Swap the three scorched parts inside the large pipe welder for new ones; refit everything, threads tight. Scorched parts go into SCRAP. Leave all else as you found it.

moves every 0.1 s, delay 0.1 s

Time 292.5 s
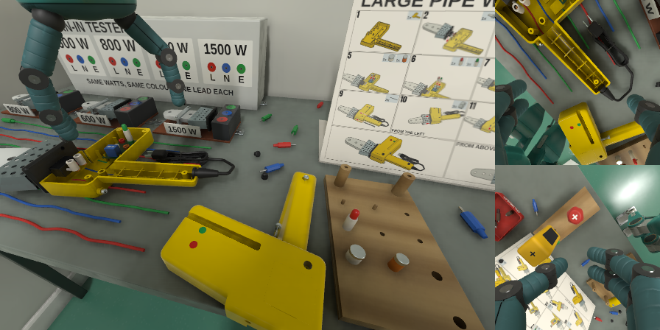C540 R604490264500600499425500434021t500481645i512519646m488519647e626435192 L458523308500600500577500564110t500564646i512437647m488437647e389451290 E514540

B501537500
B501538500
B501538500
B501537500
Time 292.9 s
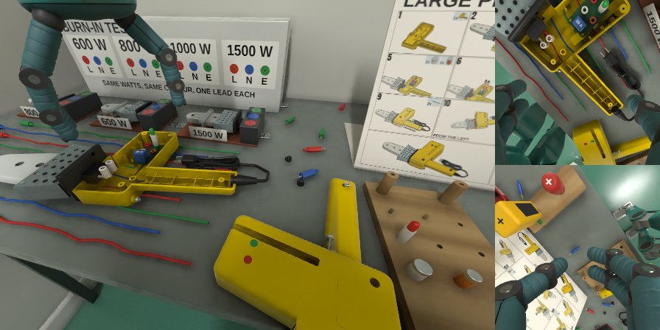C540 R602490264500600499424500435021t500481645i512519646m488519647e623435192 L456524308500600500577500563110t500564646i512437647m488437647e387451290 E514540

B501537500
B501537500
B501536500
B501535500
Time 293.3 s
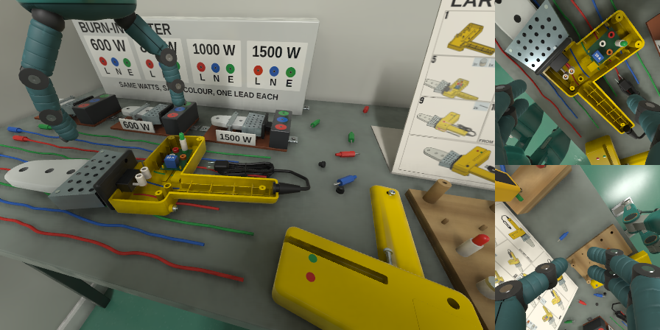C540 R603490264500600499425500434021t500481645i512519646m488519647e625435192 L457523307500600500577500564110t500564646i512437647m488437647e388451289 E514540

B501533500
B501531500
B501529500
B501527500
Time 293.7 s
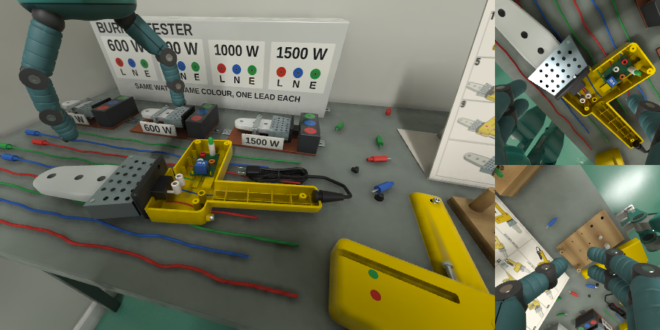C540 R606490266500600499425500434021t500481645i512519646m488519647e625434194 L459523309500600500577500564110t500564646i512437647m488437647e388450291 E514540

B501524500
B500521500
B500517500
B500514500
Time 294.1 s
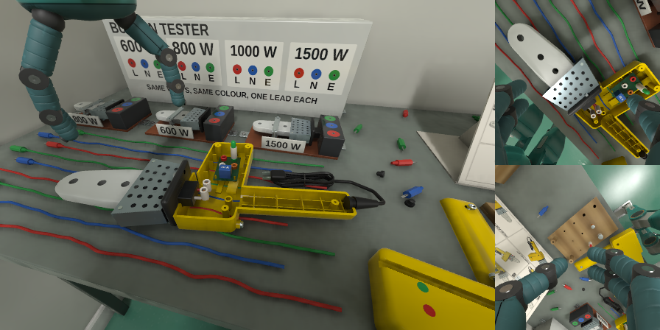C540 R609489260500600499424500435021t500481645i512519646m488519647e628434188 L463522305500600500578500563110t500564646i512437647m488437647e392450288 E514540

B500511500
B500507500
B501503501
hold
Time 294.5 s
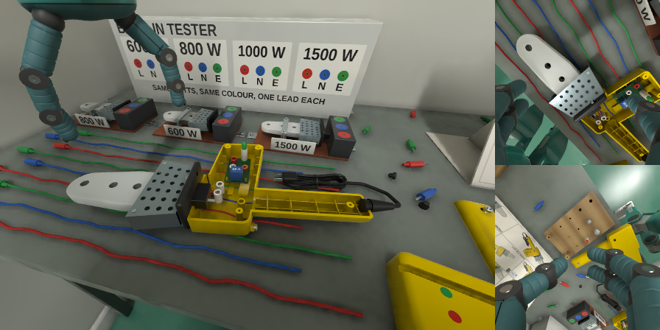C540 R608490263501600499425500434021t500481645i512519646m488519647e629434192 L461523305500600500576500565110t500564646i512437647m488437647e391450287 E514540

hold
hold
hold
hold
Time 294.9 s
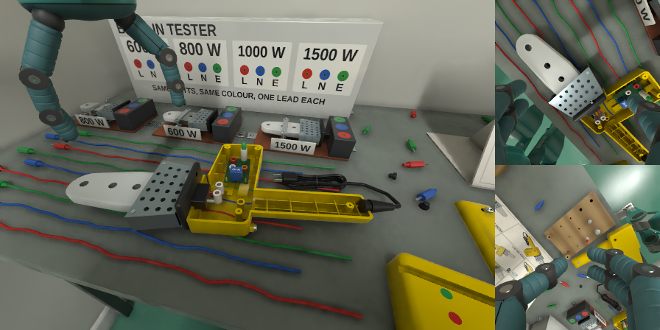C540 R608490262500600499425500434021t500481645i512519646m488519647e629434191 L461523305500600500576500564110t500564646i512437647m488437647e391450287 E514540

hold
R500502500
R497512500500504501500
R493524499501508502500
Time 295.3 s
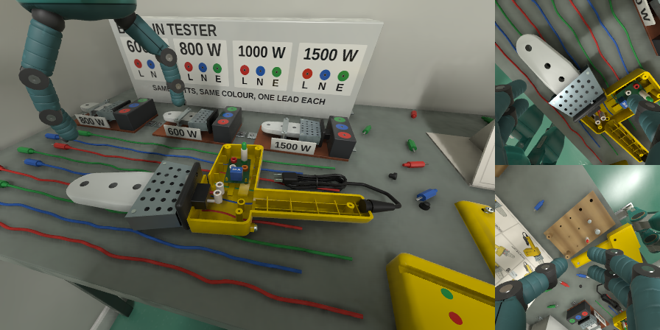C540 R608492263500600499424499435021t500481645i512518646m488519647e629435191 L462523305500600500576500564110t500564646i512437647m488437647e391450287 E514540

R490535499501511502500
R489542499501514503500
R488544498500515503500
R488544498500515503500
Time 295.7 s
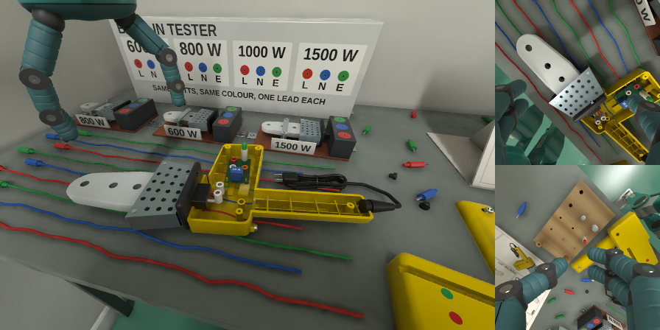C540 R603509262496600501412497452021t500481645i512519646m488519647e630437193 L462523305500600500576500564110t500564646i512437647m488437647e391450287 E514540

R488545499501515504500
R488545499501514504500
R488544498500514503500e501506515
R489541498500514503500e501505517
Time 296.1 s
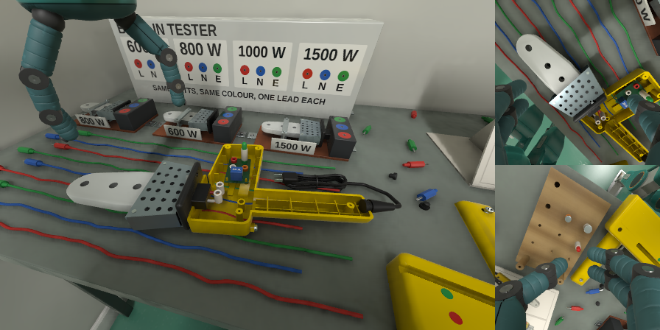C540 R597529261492600502404493473021t500481645i512519646m488519647e630440198 L462523305500600500576500564110t500564646i512437647m488437647e391450287 E514540

R491533499500511503500e501505514
R493523499500508502500e501505510
R497512499e500503507
R499503500
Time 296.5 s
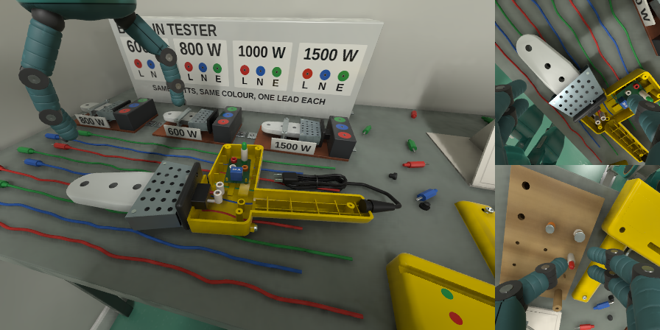C540 R594540260489599503402490485021t500481645i512519646m488519647e631442204 L462523305500600500576500564110t500564646i512437647m488437647e391450287 E514540

hold
hold
R500500500
hold
R500503499t500502500i500499500m500498500
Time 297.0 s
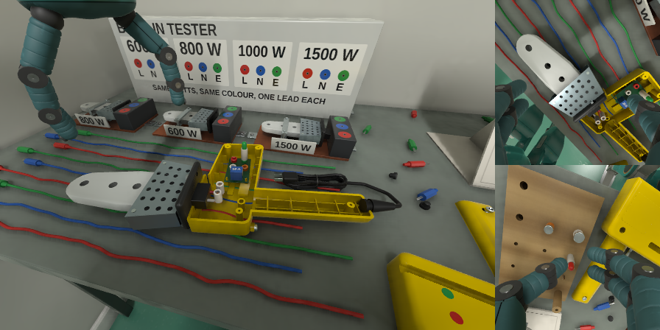C540 R594540263489599503402490485021t500481645i512518646m488519647e630442206 L462523308500600500577500564110t500564646i512437647m488437647e391451290 E514540

R499508498t500507498i500495499m500494498
R498512497500500501500t500503499i500498500m500497499
R498514496t500499500m500501500
R498513496t500497501i500501501m500502501
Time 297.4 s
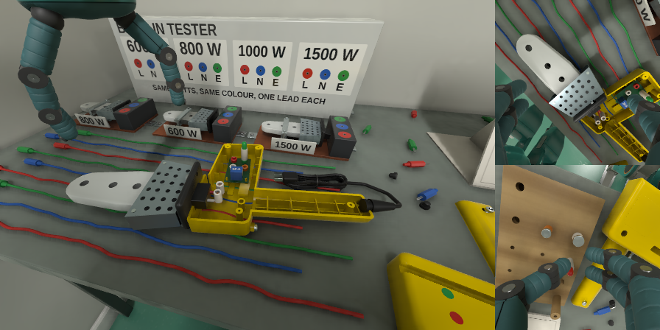C540 R593545261489599503402489486015t500484644i512516646m488515646e630443207 L462523308500600500577500564110t500564646i512437647m488437647e391451290 E514540

R497512496501501500500
R498509497
hold
R500501500
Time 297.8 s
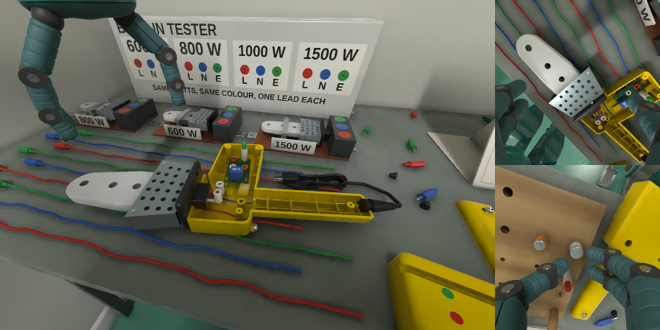C540 R593549260489599504402489486018t500482645i512517647m488517647e630445208 L462523307500600500577500564110t500564646i512437647m488437647e391451290 E514540

hold
hold
R500503501499499500500
R500506501
R500507501
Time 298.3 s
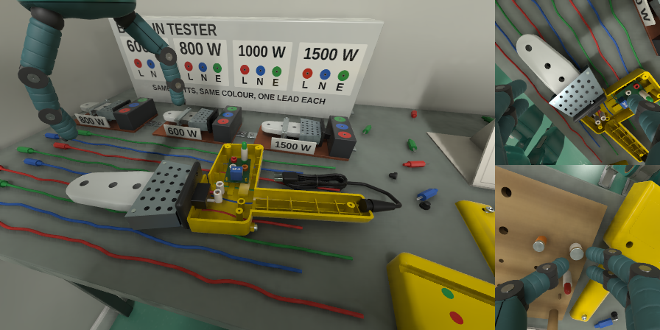C540 R593550260489599503402489485018t500482645i512517647m488517647e630445209 L462523308500600500577500564110t500564646i512437647m488437647e391451290 E514540

R500506500
R500506500
R500506500
R500504500
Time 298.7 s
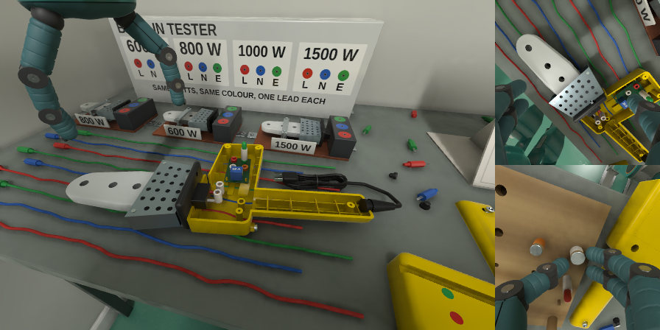C540 R593553260489599503402489486018t500482645i512517647m488517647e630446211 L462523307500600500577500564110t500564646i512437647m488437647e391451290 E514540

hold
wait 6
Rt500504500i500494500m500495500
hold
Rt500504501i500494500m500495500
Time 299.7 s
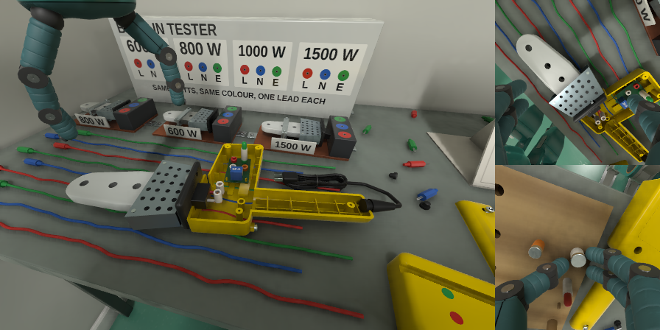C540 R593553260489599503402489486015t500484645i512515647m488515647e630447211 L462523308500600500577500564110t500564646i512437647m488437647e391451290 E514540

Rt500499500i500499499m500494500
Rt500499500m500495500
Rm500494500
Rm500494500
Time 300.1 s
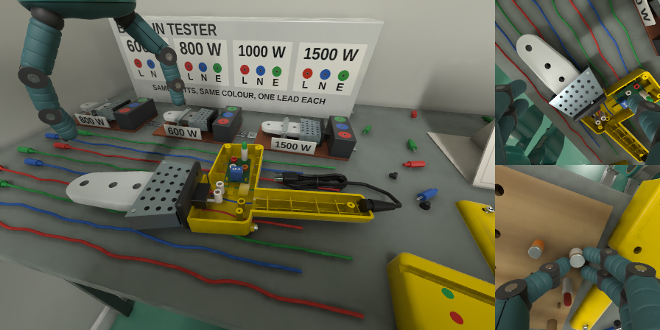C540 R593553260489599503402489486011t500484646i512514647m488509647e630447211 L462523308500600500577500564110t500564646i512437647m488437647e391451290 E514540

Rt500504499i500497499m500498499
Rt500507497i500494498m500497497
Rt500510496i500492497m500497497
Rt500508497
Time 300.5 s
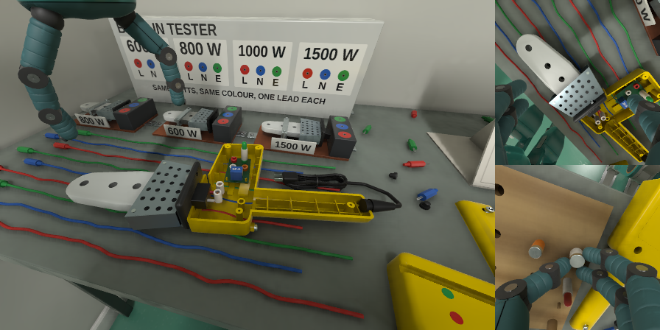C540 R593553260489599503402489486005t500486645i512513646m488504645e630447211 L462523308500600500577500564110t500564646i512437647m488437647e391451290 E514540

Ri500491497
Rt500506498
hold
hold
R500496500t500510496i500487495m500496498
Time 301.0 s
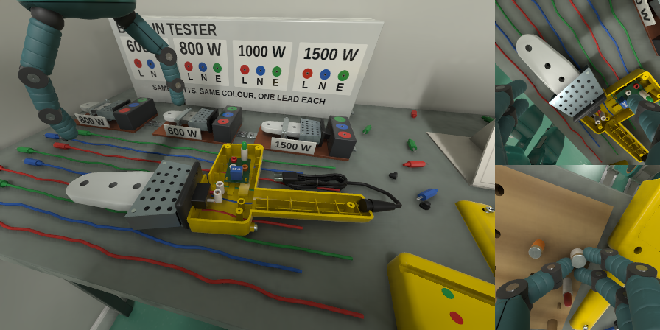C540 R593553260489599503402489486004t500487645i512514647m488503644e630447211 L462523308500600500577500564110t500564646i512437647m488437647e391451290 E514540

R500493500t500513494i500484494m500493497
R500488500t500513494
R500484500i500483493
R501478500
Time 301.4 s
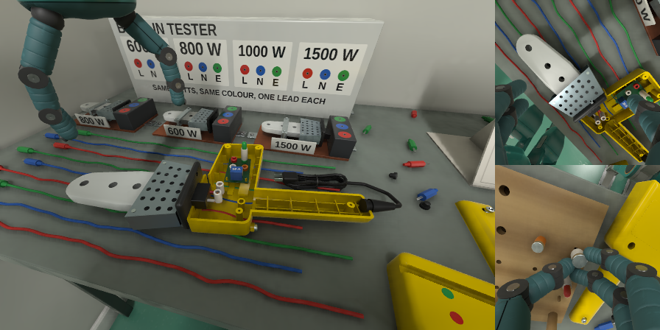C540 R593548260489599503402489486000t500489644i512514647m488498642e630445208 L462523308500600500577500564110t500564646i512437647m488437647e391451290 E514540

R500473500t500512495i500482492
R499465500
R498459501
R496452501
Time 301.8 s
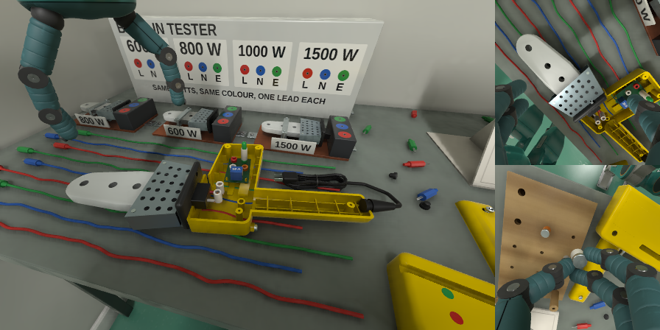C540 R592533261489599503402489486000t500489644i512514647m488498642e630441200 L462523308500600500577500564110t500564646i512437647m488437647e391451290 E514540

R494449503
R485452509e495487502
R474460515499501500500
R463474521499503500500
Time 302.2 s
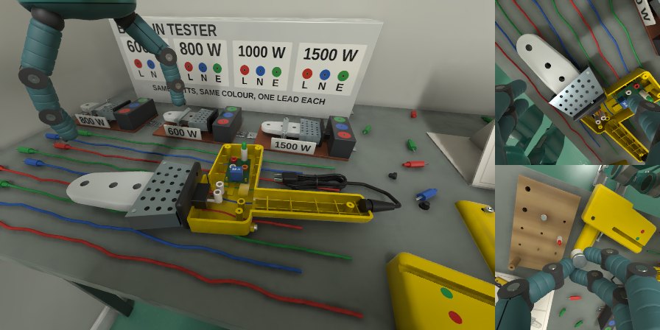C540 R586512263489599503402489485000t500489644i512514647m488498642e629435198 L462523305500600500576500564110t500564646i512437647m488437647e391450287 E514540

R456489525500504500500
R453496528500504500500
R452499528500504500500e479485555
R452500527500504501500
